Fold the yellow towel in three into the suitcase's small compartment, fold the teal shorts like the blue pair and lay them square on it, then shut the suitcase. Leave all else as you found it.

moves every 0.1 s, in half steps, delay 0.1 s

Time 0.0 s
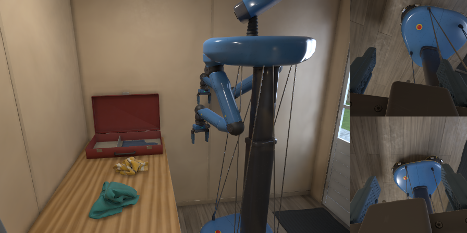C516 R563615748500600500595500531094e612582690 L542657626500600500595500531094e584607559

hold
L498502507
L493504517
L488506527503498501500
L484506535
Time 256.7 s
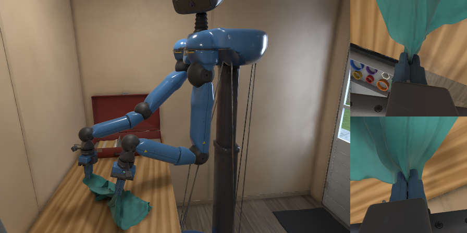C516 R387656515493600499478498402006e455580560 L436647466471596497595530514005e526615493

hold
hold
hold
hold
hold
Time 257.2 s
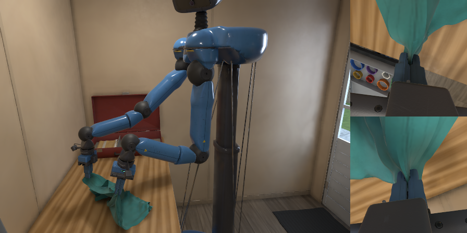C516 R387656515493600499478498402006e455580560 L436647466471595496595530514005e526615493

hold
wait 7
R499494504498504501500 L495492504501500502500
R497488511497506503500 L490486509
R496482520497510505500 L485478513501498504500
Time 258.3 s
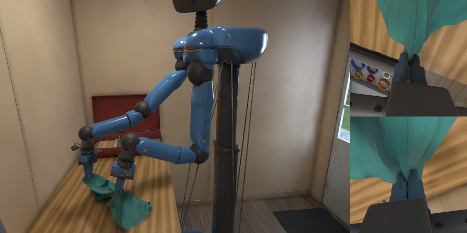C516 R387655516492600499476497403006e457582562 L436646466470595497594530514005e525615493

R494476527496514506500 L480472517501498504500
R491470530494516508500 L473468521500498506500
R490466535495520510500 L468462523501498508500
R490458541495522510500 L463454527501496508500
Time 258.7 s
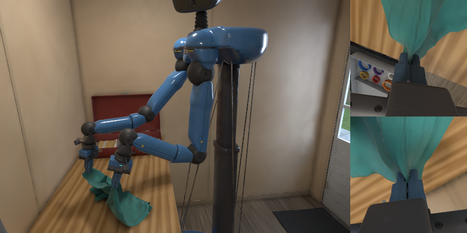C516 R385650522487599496466492406006e461590568 L430640471466594496593534516005e521615492

R490454545493524511500 L459450528501496508500
R486452549493526511500 L457450529501498510500
R486452549493526511500 L457450531501496510500
R486450547493526511490 L457448531501496510500
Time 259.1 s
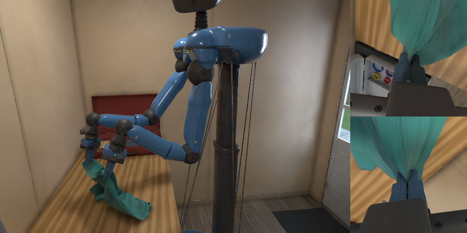C516 R382639532477597494450483415006e465596574 L421629477460591496590540518005e512614491

R486448549493528511500 L457448529501496510500
R484446547492528513500 L456448527502498512500
R484446547492526513500 L456448527502498512500
R484446547493526511500 L456446527499500511500
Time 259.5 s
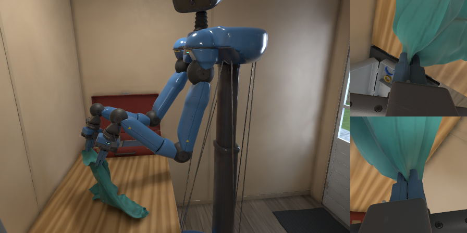C516 R379628543467594494435473429006e467599579 L411618483453588495586547521005e503612492

R481444546491524511500 L454448528496502512500
R479442545490522514500 L454448528496502512500
R481442544488520514500 L456448527497504511500
R481440546486518515500 L456446527497504511500
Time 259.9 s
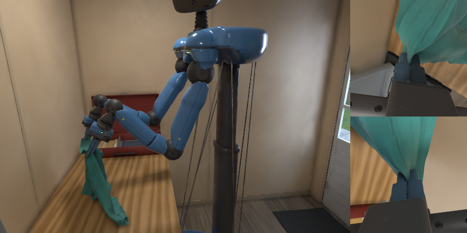C516 R374615553457590494427461444005e466599583 L401606489446584494582554519005e492608494

R483440544484518516500 L456446527496504514500
R481438544486518515500 L456446525496502514500
R481436544487518517500 L456446525496502512500
R481434544487518517500 L454446526496504512500
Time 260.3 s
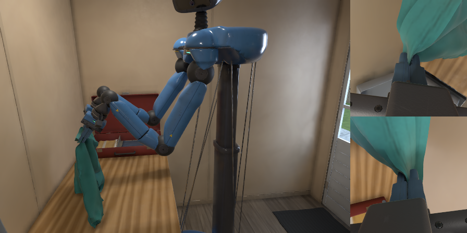C516 R370602563446584491426447459005e465599587 L391595495438578493577562515005e483604497

R481434544486518515500 L454446526496504512500
R481432544486518515500 L455446523498504513500
R481434544486518515500 L457448523498504513500
R483438539486516515500 L461450521497502511500
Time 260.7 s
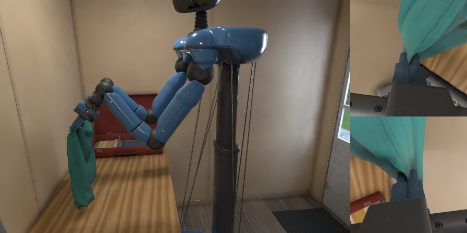C516 R365587573435575490428435476005e461597591 L380583501431572493572569511005e474598500

R487444536487514513500 L466456518497502509500
R488452529491512511500 L471464516497502509500
R489460525492510509500 L477470512498502507500
R491468518494508506500 L482474508497502505500
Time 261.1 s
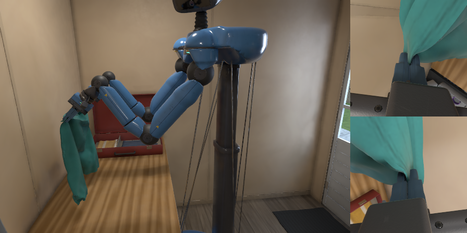C516 R362576581428568491432427488005e458595593 L372574505427568492567574509005e468593502

R494476513496506506500 L487482506499500504500
R498488507 L495490504
L500496500
hold
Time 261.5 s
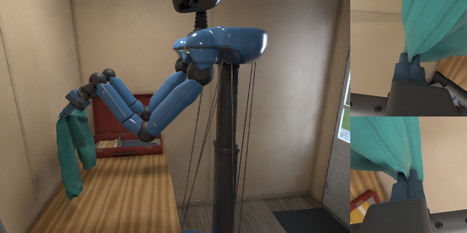C516 R361572583426566492434425493005e457594594 L370571506425566492566575508005e467592503

hold
hold
R503498501
hold
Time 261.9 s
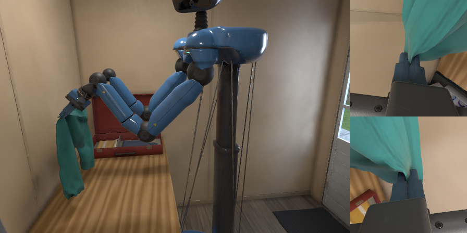C516 R361572583425566492434425493005e457594594 L370571506425566492566575508005e467592503

L504498499
hold
hold
hold
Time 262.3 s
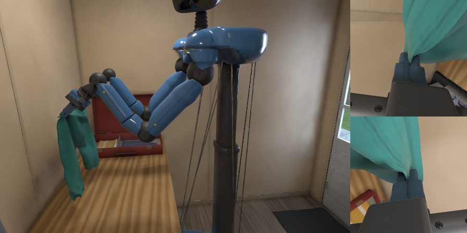C516 R361572583426566492434425493005e457594594 L370571506425566492566575508005e467592503

hold
hold
hold
hold
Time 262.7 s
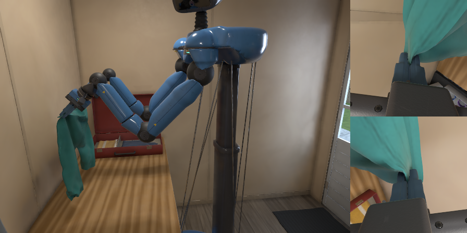C516 R361572583426566492434425493005e457594594 L370571506425566492566575508005e467592503

hold
hold
hold
hold
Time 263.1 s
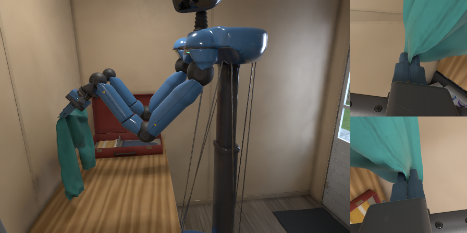C516 R361572583426566492434425493005e457594594 L370571506425566492566575508005e467592503

hold
hold
hold
hold
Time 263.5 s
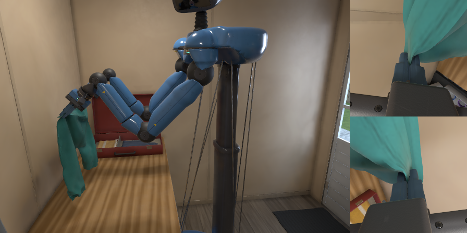C516 R361572583426566492434425493005e457594594 L370571506425566492566575508005e467592503

hold
hold
hold
hold
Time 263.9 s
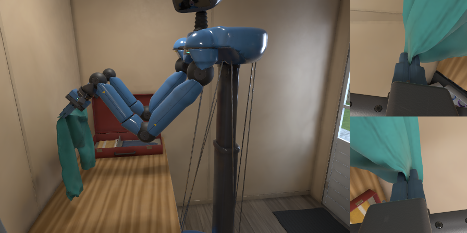C516 R361572583426566492434425493005e457594594 L370571506425566492566575508005e467592503

hold
hold
hold
hold
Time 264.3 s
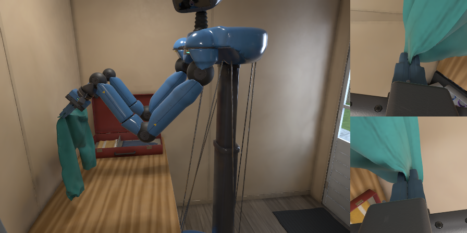C516 R361572583426566492434425493005e457594594 L370571506425566492566575508005e467592503

hold
hold
hold
hold
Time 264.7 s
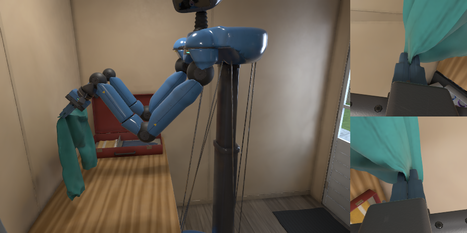C516 R361572583426566492434425493005e457594594 L370571506425566492566575508005e467592503

hold
hold
hold
hold
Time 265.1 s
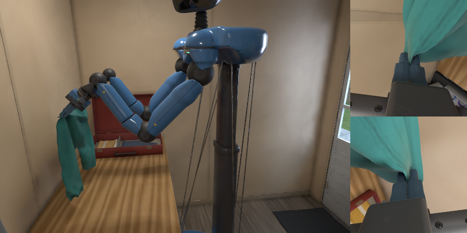C516 R361572583426566492434425493005e457594594 L370571506425566492566575508005e467592503

hold
hold
hold
hold
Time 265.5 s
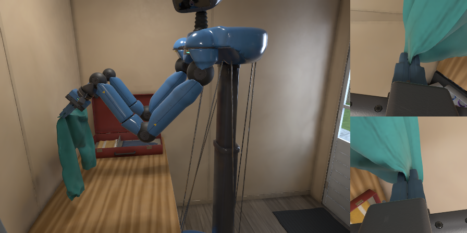C516 R361572583426566492434425493005e457594594 L370571506425566492566575508005e467592503

hold
hold
R498504501 L497506499
R494512502 L495512497
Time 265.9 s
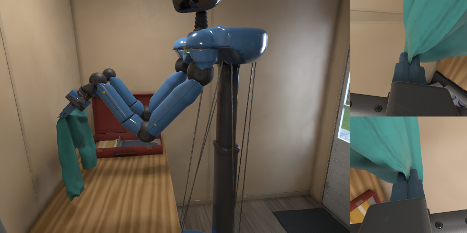C516 R361572583425566492434425493005e457594594 L370572506425566492566575508005e467592502

R490520503499500498500 L492518494499500498500
R489524504 L489524493
R487528504499502498500 L487528494499502498500
R489534504501502496500 L489534493499502496500
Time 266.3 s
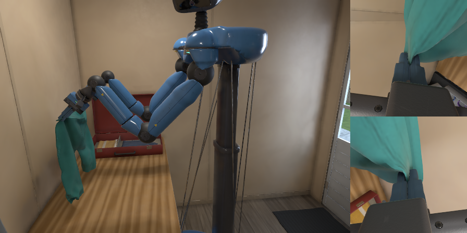C516 R358577584426567491433426492005e458595595 L367577505426567492567574508005e468593501

R491536505 L491538492
R496540506501502497500 L496540493499498496500
R502544506501502496500 L503544495499498496500
R511548507501502496500 L511548496499500496500
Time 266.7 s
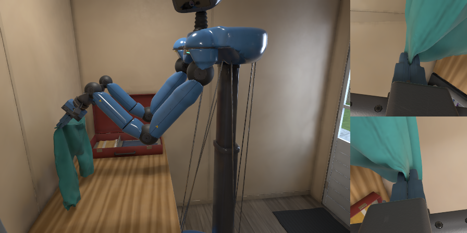C516 R357586584429570491431428492005e460597595 L365586504429570492569572507005e470595501

R521548508501502496500 L522550497501500496500
R532550506503502495500 L531552498501500496500
R540552508503502495500 L540552500500498494500
R549552509501502496500 L549552501500498494500
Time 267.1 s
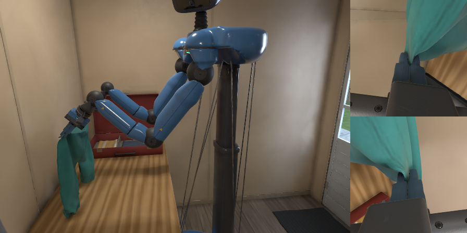C516 R362598584432572492428431492005e468602596 L370598504431572493572569507005e478601500

R554550512500502494500 L556552503501500496500
R559552512502502493500 L560552503500500494500
R563552511503502495500 L563550505
R564550510503502495500 L564550504498498494500
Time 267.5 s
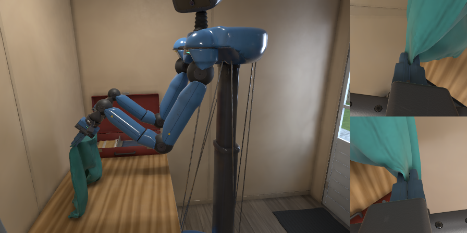C516 R374610586435575492425434492005e481609597 L382609505434575494575566508005e490607499

R564550510502502493500 L564552502500498494500
R563550511502502493500 L562550503500500494500
R558550510502502493500 L560550503500500494500
R554550510 L558552504500500494500
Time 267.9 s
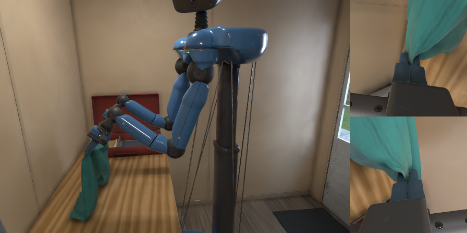C516 R387621587438578492422438491005e495613599 L396621507437578494577563508005e504612498

R552552510501502496500 L554552503500500494500
R552552510502502493500 L551552502500498494500
R551550508502502493500 L551552502498498494500
R551550508502500493500 L553552502498500494500
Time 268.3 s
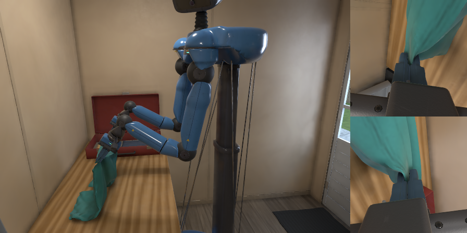C516 R399632589441581493420441491005e508615600 L407632508441581494580559509005e516615496

R551552508 L553550502500500494500
R549550509501502496500 L553550502500500494500
R552550510502502493500 L554552503500500494500
R549548509 L549548503500500494500
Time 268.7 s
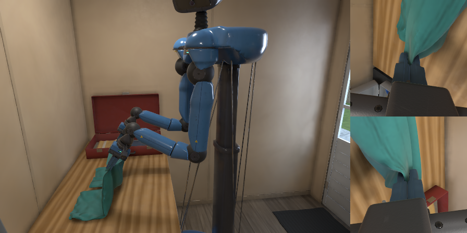C516 R410644590445583493417444491005e520615601 L418644509444583494582556508005e527615494

R530530507501502497500 L532530500
R510510505501502497500
hold
hold
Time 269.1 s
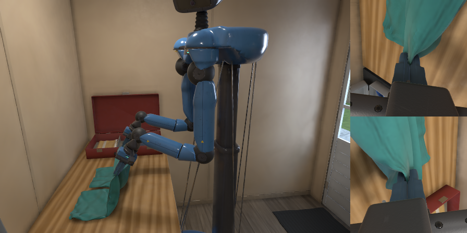C516 R415649590446584493416446491005e524615602 L424649510446584495583554509005e531615493

hold
hold
hold
hold
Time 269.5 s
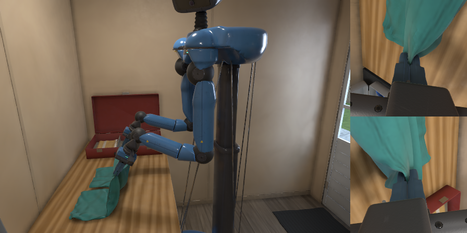C516 R415649590447584493416446491005e524615602 L423649510446584495584554509005e531615493

hold
hold
hold
R506504504 L508506498499498498500
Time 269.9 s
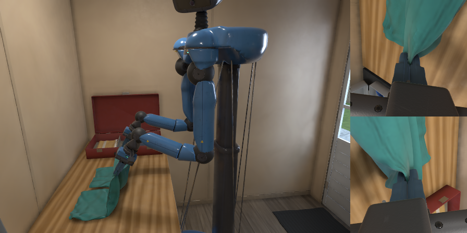C516 R415649590447584493416446491005e524615602 L423649510446584495584554509005e531615493

R515512506 L515512499
R523520505503502497500 L523520501499500496500
R529526505 L532526500
R536532507503500495500 L539534502499498496500
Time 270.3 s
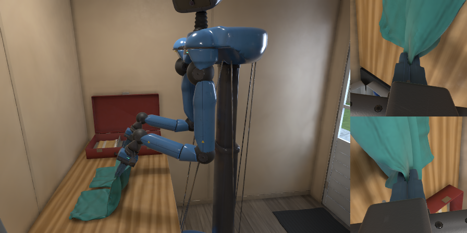C516 R418653591448585494416447491005e529614602 L427652510447585495584553509005e535615492

R543538509503500495500 L544540505500498494500
R545542508503502495500 L546542504500500494500
R547544508503502495500 L547544503500500494500
R547544508503500495500 L550544505500498494500
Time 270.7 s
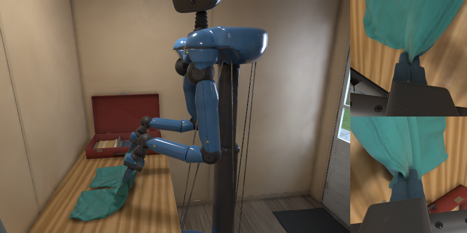C516 R427661592451587495414450490005e537612603 L436661511450587494586550509005e541614489

R547544508502500493500 L550542505500498494500
R549542507502502493500 L550544505500500494500
R549542507503502495500 L549544503500500494500
R549544507501500496500 L549544503500500494500
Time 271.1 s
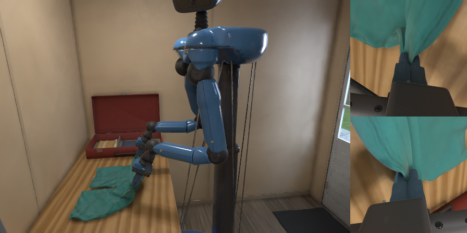C516 R438671593454589495412454490005e545610604 L446671513454589495588546510005e548612485

R549544507501500496500 L550544505500500494500
R549542507503502495500 L552544504500500494500
R549542507502502493500 L551542502500500494500
R549540507500500494500 L551540502
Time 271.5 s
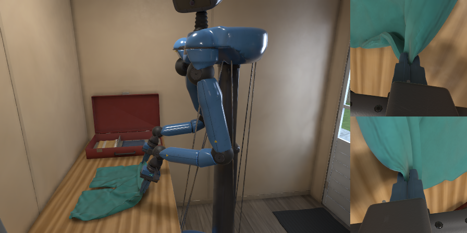C516 R448681594457590496410457490005e551608605 L457681514458591495590543510005e552611481

R551540508503500495500 L552540504500500494500
R551538508502500493500 L552538504499500492500
R551536508502500493500 L554536503499500492500
R544528507502500493500 L547530503500500494500
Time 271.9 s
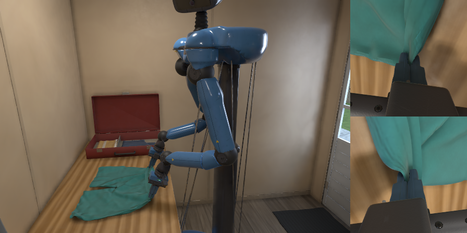C516 R459689595461592496408461490005e556605605 L468689515461592495592539510005e553609475

R540524506502500493500 L540524501500500494500
R529518505 L532518500500500494500
R521512506501502496500 L523512499
R512506504 L512508498
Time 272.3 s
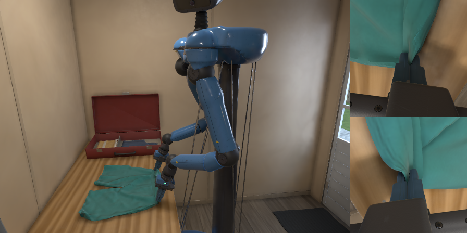C516 R466694596464593497407464490005e559604605 L475694516465593496593536511005e554609472

L506504498499500498500
R503500501502500499500
hold
hold
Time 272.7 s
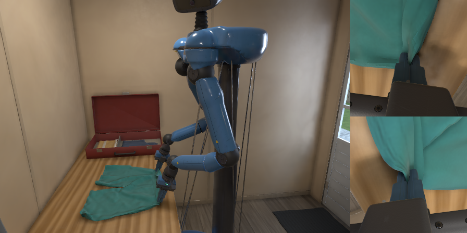C516 R467694596465594497407465490005e559604605 L476694516465594496593535511005e554608472

hold
R501500502501500497527 L503500497499500498527
hold
hold
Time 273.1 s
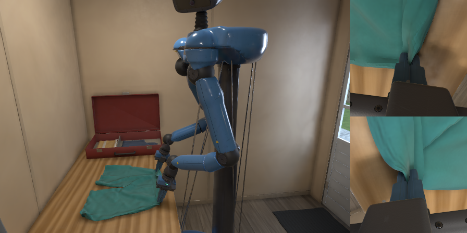C516 R467694596466594497407465490005e559604605 L476694516465594496593535511005e554608472

hold
R501500502500500500500
hold
hold
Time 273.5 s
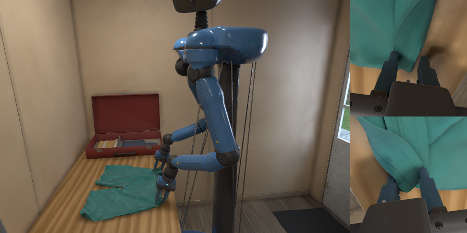C516 R467694597466594497407465490032e559604604 L477694516466594495593534511032e554608472

hold
hold
R504502501501500497500 L504500501499500496500
R511502501500500494500 L511502503500500494500
